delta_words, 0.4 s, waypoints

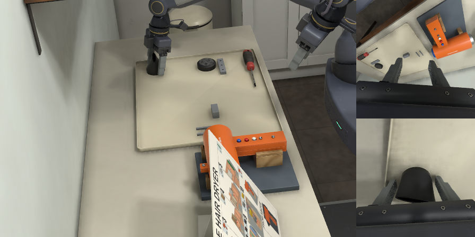R -167 1030 1761, -19 98 -9, 44 0 -90, 77. L 234 757 1276, -36 90 23, -54 0 -84, 52. Base. Camera 1810, -5 58 81, 100 9 0

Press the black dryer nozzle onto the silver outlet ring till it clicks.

R near 1 close 22 L right 0
